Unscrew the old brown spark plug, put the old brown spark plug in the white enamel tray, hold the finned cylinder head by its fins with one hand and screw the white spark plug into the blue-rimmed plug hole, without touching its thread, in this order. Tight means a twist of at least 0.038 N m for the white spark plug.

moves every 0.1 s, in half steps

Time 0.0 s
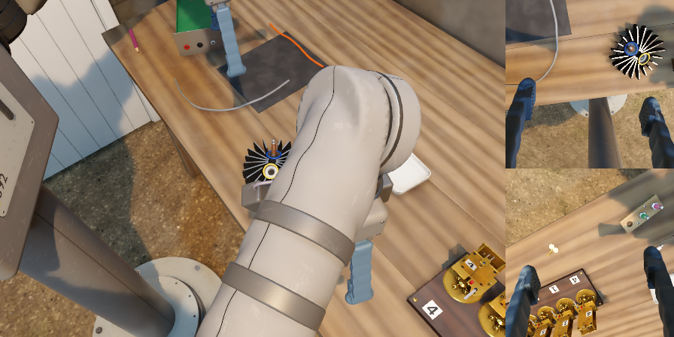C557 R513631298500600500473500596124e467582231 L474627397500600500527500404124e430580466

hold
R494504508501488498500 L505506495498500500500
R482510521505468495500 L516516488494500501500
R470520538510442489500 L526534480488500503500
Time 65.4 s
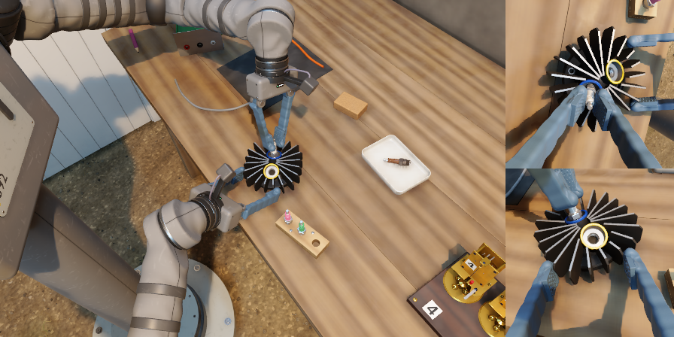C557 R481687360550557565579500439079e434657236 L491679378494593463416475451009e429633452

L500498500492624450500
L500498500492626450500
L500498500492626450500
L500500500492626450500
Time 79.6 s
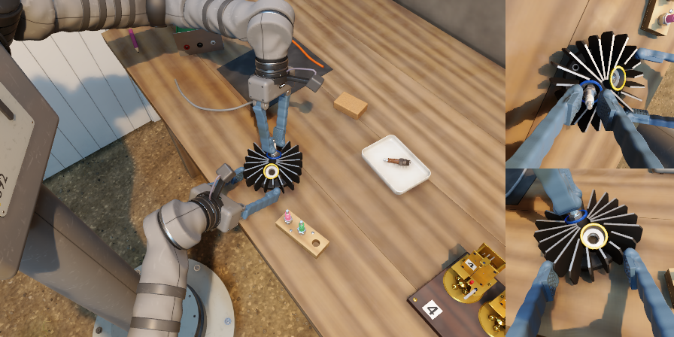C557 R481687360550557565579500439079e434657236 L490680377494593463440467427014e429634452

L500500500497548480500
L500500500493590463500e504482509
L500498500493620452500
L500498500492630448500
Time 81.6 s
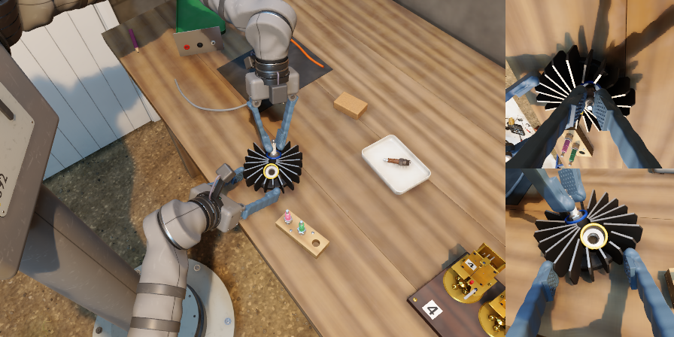C557 R481687360550557565579500439079e434657236 L491680377494593463596516523009e434613459

L500500500496570472500
L500500500496570472500
L500500500496570472500
L500500500496570472500
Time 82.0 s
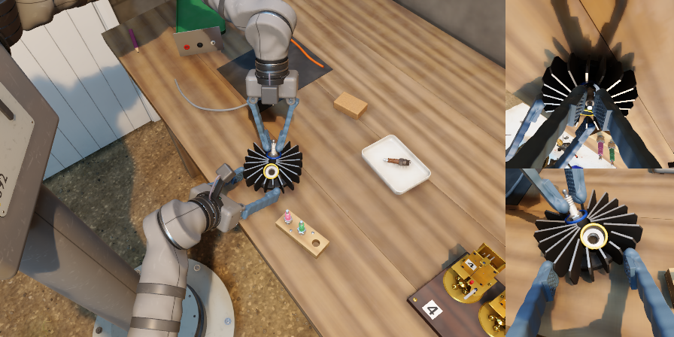C557 R481687360550557565579500439079e434657236 L491680377494593463599501485009e435611459

L500500500496570472500
L500500500494570473500
L500500500494570473500
L500500502496566474500
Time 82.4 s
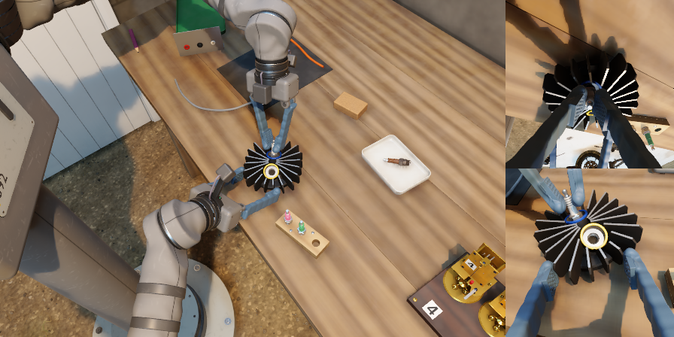C557 R481687360550558565579500439079e434658236 L491680377494593463582484446008e435609459

L500500502498546482500
hold
hold
hold
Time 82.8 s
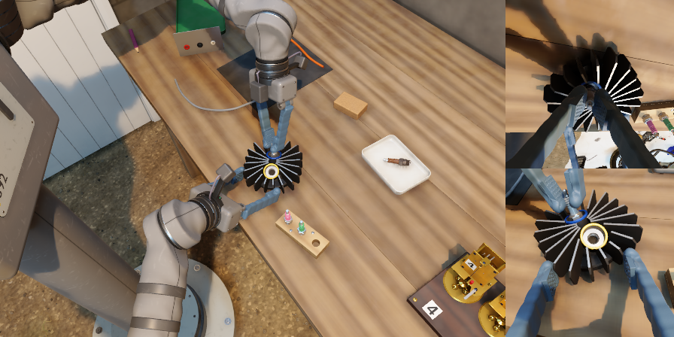C557 R481687360550558565579500439079e434657236 L491680377494593463564475427008e435609459

hold
L500498500500500500522
hold
hold
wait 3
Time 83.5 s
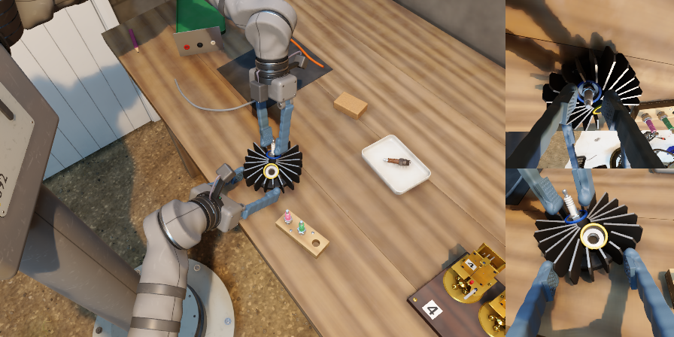C557 R481687360550557565579500439079e434657236 L491679377494593463564475427030e435608459

R502500500500500500522
hold
hold
hold
hold
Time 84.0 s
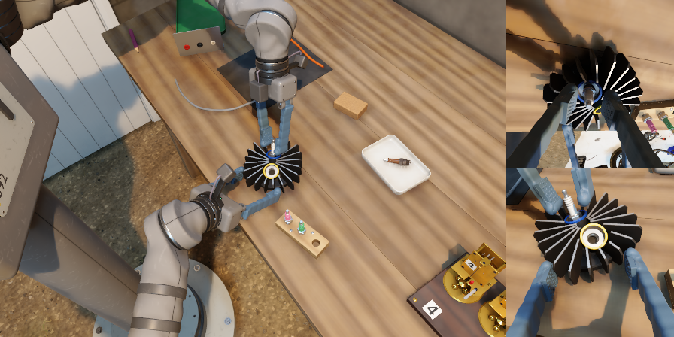C557 R481687360549557565580500439081e434657236 L491679377494593463564475427030e435608459

hold
hold
hold
L499496502
R498498500 L499486506
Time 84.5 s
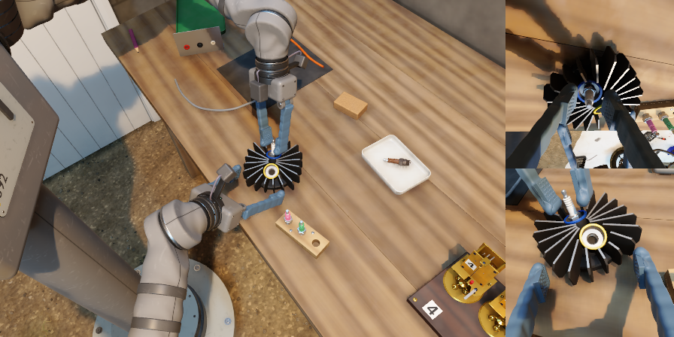C557 R482687360550557565579500439101e434657236 L490679378494593463564476427030e435608460

R497494497 L501468514
R491486490e492502492 L505448519
R485474479 L504432526
R476462469 L505418532
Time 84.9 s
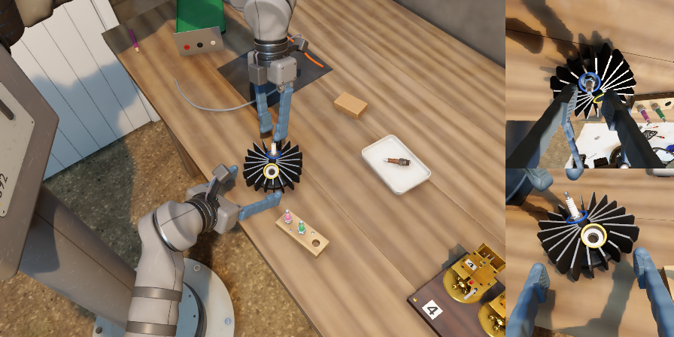C557 R480684358550557565579500439101e433657234 L491670381494593463564475427030e434604462

R470448460 L505420532
R462440453 L504430528
R462440453 L502452518
R468448458 L502474510
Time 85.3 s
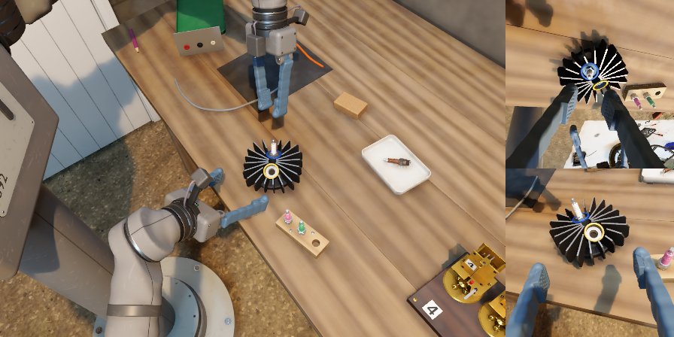C557 R474675350550557565579500439101e432653226 L492659386494593463564475427030e432598464

R479464470
R490480484
hold
hold
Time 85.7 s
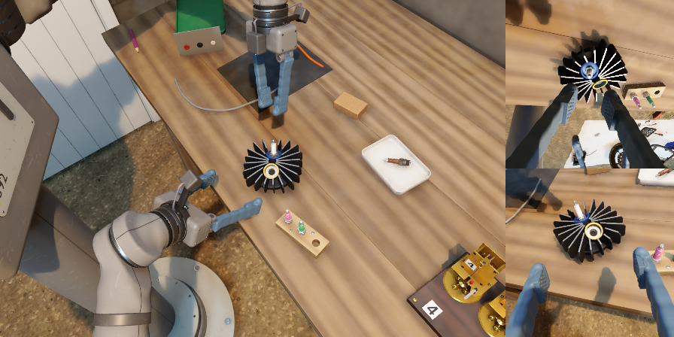C557 R471670347550557565579500439101e431651223 L492658386494593463564475427030e432598464

hold
hold
hold
hold
